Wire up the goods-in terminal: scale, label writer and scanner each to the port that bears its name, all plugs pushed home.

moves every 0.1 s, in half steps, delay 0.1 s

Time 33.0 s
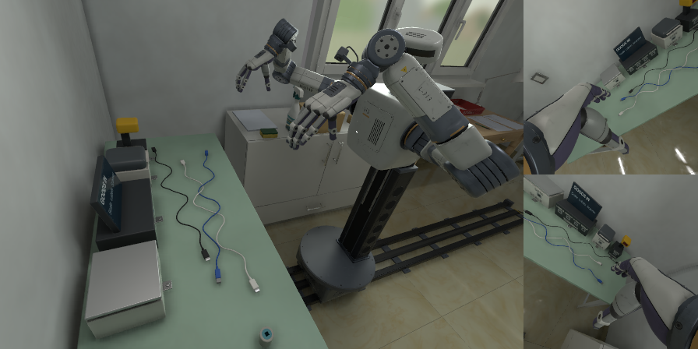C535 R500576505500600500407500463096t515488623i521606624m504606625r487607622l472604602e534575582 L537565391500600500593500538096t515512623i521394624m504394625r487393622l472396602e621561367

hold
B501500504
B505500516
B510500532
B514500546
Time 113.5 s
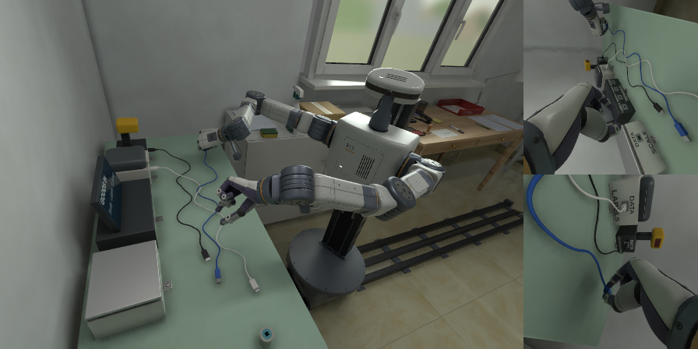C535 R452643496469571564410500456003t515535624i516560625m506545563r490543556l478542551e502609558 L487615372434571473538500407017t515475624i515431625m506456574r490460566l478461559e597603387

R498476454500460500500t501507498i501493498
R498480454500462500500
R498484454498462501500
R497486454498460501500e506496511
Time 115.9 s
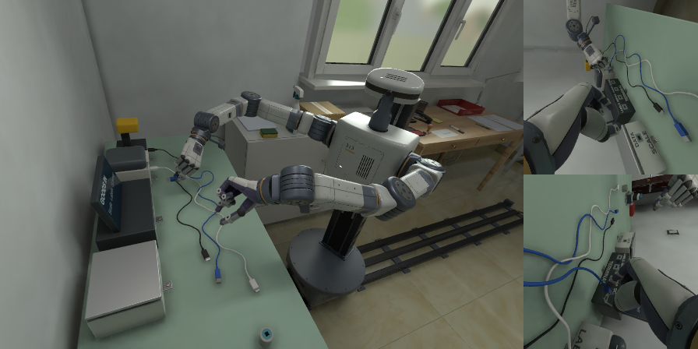C535 R438639432435571472538499408001t515536624i516559625m506545563r490543556l478542551e495607539 L487615372434571473538500407017t515475624i515431625m506456574r490460566l478461559e597603387

R472526458t502508498i500492498
R475520474t502506498i500494498
R484516486i501494498
R493510495
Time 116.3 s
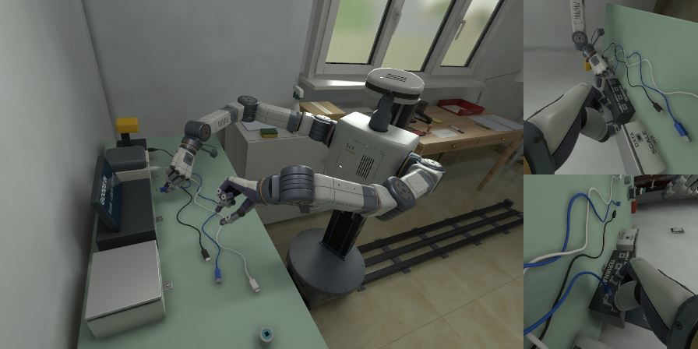C535 R434644426435571472538499408002t515535624i516560625m506545563r490543556l478542551e493608531 L487615372434571473538500407017t515475624i515431625m506456574r490460566l478461559e597603387

hold
R500500500
R500500500
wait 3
R496500497502500499500
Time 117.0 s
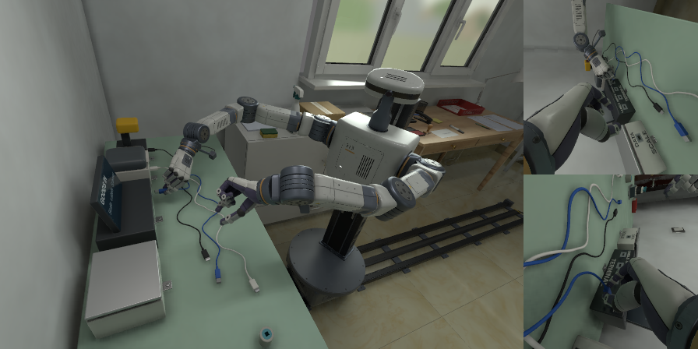C535 R433644426435571472538499408003t515535624i516560625m506545563r490543556l478542551e493609531 L487615372434571473538500407017t515475624i515431625m506456574r490460566l478461559e597603387

R492500497501500497500
R491500496
R492500497
R491500496
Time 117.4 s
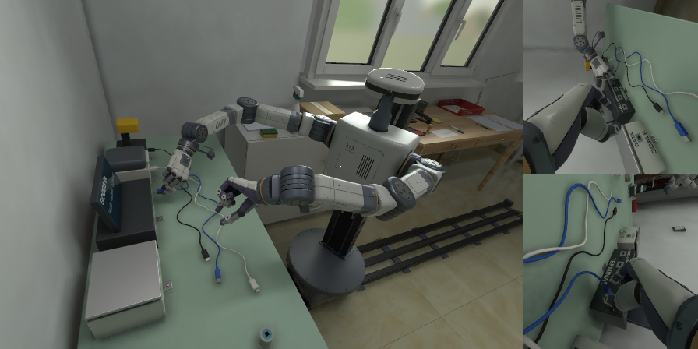C535 R432644425436572473538499408003t515535624i516560625m506545563r490543556l478542551e493609529 L487615372434571473538500407017t515475624i515431625m506456574r490460566l478461559e597603387

R487500498
R487502496
R485502497
R487502496t500508498i501493498
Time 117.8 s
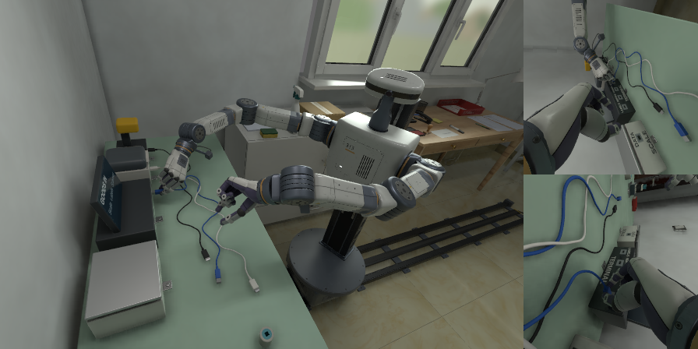C535 R430644424436572473538499408002t517535624i516559625m506545563r490543556l478542551e493610527 L487615372434571473538500407017t515475624i515431625m506456574r490460566l478461559e597603387

Rt500510497i501491497
Rt500511496i502489496
Rt500513496i502487495
Rt500515495i502485495
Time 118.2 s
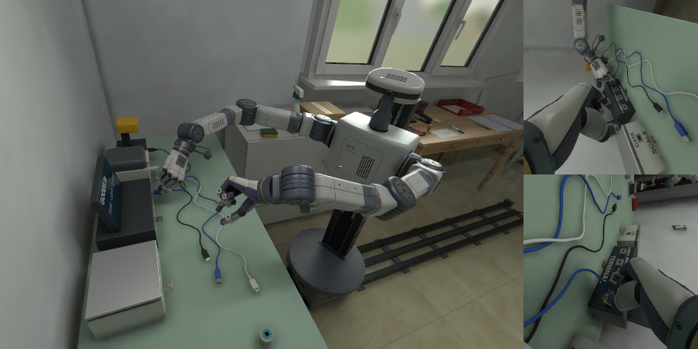C535 R429644424436572473538499408002t517535623i517559625m506545563r490543556l478542551e493610526 L487615372434571473538500407017t515475624i515431625m506456574r490460566l478461559e597603387

Rt500516495i502484494
hold
hold
R492500502t500520492i504480491
R488500502t502530485i506470484m500500501r500500501
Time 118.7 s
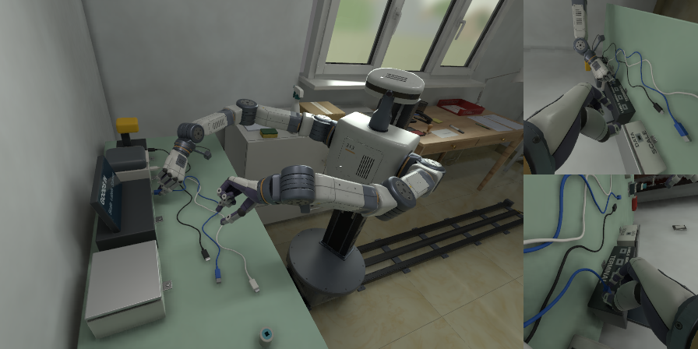C535 R429644424436572473538499408001t517536624i516559625m506545563r490543556l478542551e493610526 L487615372434571473538500407017t515475624i515431625m506456574r490460566l478461559e597603387

R485502501t502533483i506467482
R484504499
R479504499m500500499e498498488
R477504499r500500499e500494487
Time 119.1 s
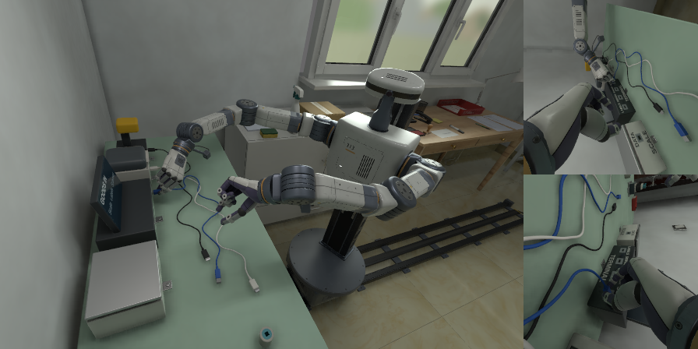C535 R428644424436572472539499408000t517537623i516559625m506545563r490543556l478542551e493610525 L487614372434571473538500407017t515475624i515431625m506456574r490460566l478461559e597603387

R478504496e499498485
R478504498
R477504499
R476506501
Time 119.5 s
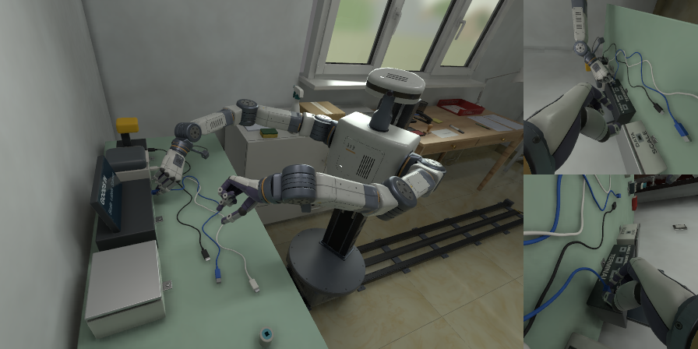C535 R427644424437572472539499408000t517537623i516559625m506545562r490543556l478542551e492610524 L487614372434570473538500407017t515475624i515431625m506456574r490460566l478461559e597602387

hold
R478506500
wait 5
R487504500
R494504501
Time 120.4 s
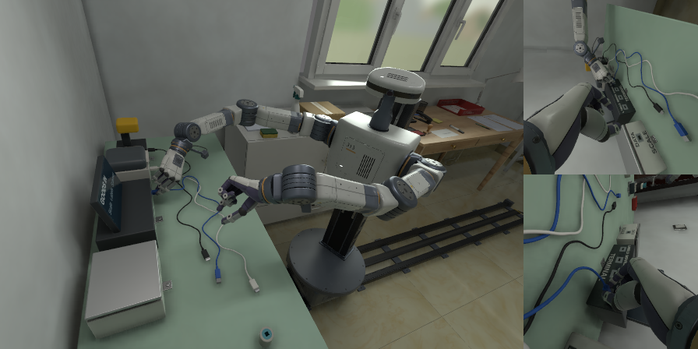C535 R427644424437572472539499408000t518537623i516559625m506545562r490543556l478542551e492610524 L487614372434570473538500407017t515475624i515431625m506456574r490460566l478461559e597602387

R499502503
R502500504
R501500502
R501500502t504532483
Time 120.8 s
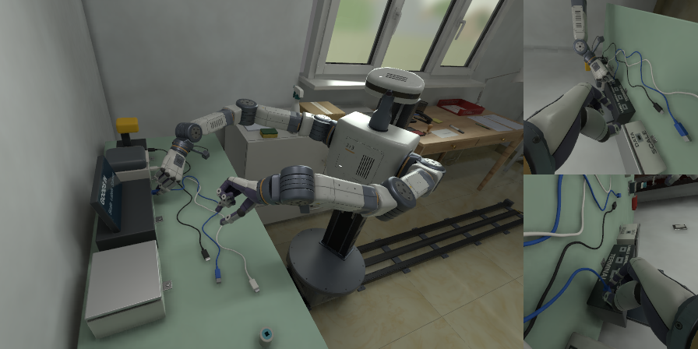C535 R427644424436572473539499408000t517537623i516559625m506545562r490543556l478542551e493609525 L486615372434571473538500407017t515475624i515431625m506456574r490460566l478461559e597602387

Rt503526488i506473487
Rt502518493i504480492m500501499r500501499l500501499
Rt502517493i504481492l500500499
Rt501515494i503483493
